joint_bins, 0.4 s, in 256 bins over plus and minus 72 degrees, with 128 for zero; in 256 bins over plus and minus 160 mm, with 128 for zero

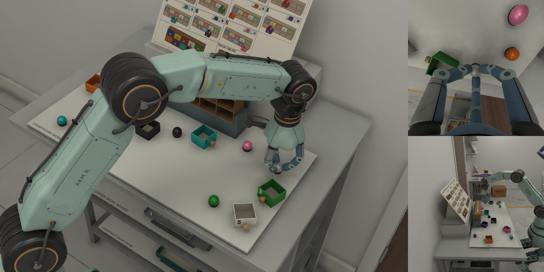R joints 28 22 76 7 70 -21, 508 -245 856, 1 -1 -100, 99 -15 1, 17, tips 0 -17 146, 14 8 147, -14 8 147. Torso joints 60. Base. Camera -250 -589 1732, 57 43 -70, 63 -78 3

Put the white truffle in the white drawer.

137 110 150 130 125 124 3 128 128 128 128 128 128 128 128 128 128 128 128 128
